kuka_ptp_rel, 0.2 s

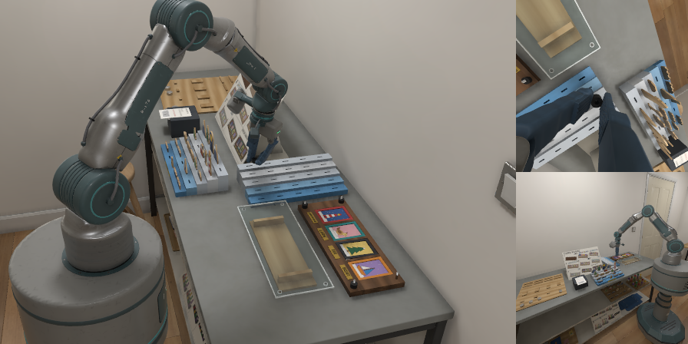R joints -39 35 98 14 50 -20, 437 387 155, -15 12 -98, -75 63 19, 16. Torso joints 194. Base. Camera 228 -1022 974, 14 84 -52, 99 -14 3

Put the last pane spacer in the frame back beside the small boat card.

PTP_REL {A1 5.34, A2 0.38, A3 -0.03, A4 -0.19, A5 0.09, A6 -2.79}
GRIP(13.9)
SET_base({forward -0.1, left 0.3, turn_left -0.01})
